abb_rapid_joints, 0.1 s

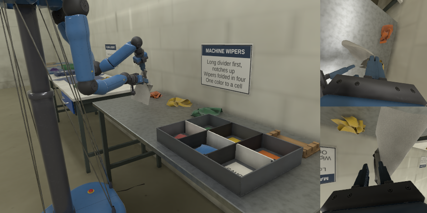R joints -33 -5 99 -9 -20 -6, 538 66 215, 83 48 -27, -54 80 -25, 30. L joints -24 21 104 -35 -111 -72, 563 128 299, 35 43 -83, 90 9 43, 2. Torso joints 816. Base. Camera -175 -1385 512, 48 83 -29, 86 -51 -5
T_ROB_R: MoveAbsJ [-32.9,-5.1,98.5,-9.0,-19.6,-6.0], vmax, fine, tool0;
T_ROB_R: g_MoveTo 29.8;
T_ROB_L: MoveAbsJ [-24.4,20.7,104.3,-35.1,-111.0,-71.5], vmax, fine, tool0;
T_ROB_L: g_MoveTo 2.3;
Set_torso [815.5];
Set_base [0.0,0.0,0.0];

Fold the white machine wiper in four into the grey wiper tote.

T_ROB_R: MoveAbsJ [-33.0,-2.8,95.2,-9.8,-18.7,-5.0], vmax, fine, tool0;
T_ROB_L: g_MoveTo 0.0;
Set_base [0.0,0.1,0.0];
